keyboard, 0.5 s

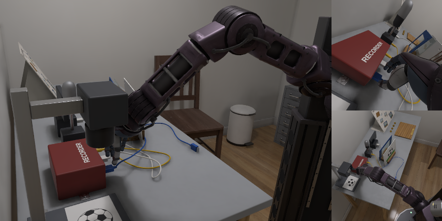R -129 370 628, -16 98 -8, -47 -1 88, 30, tips 13 18 104, 17 60 105, 3 61 105, -10 61 102, -23 63 92. Base. Camera 445, 1 35 94, 100 -4 0

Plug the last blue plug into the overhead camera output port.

> d1 r1
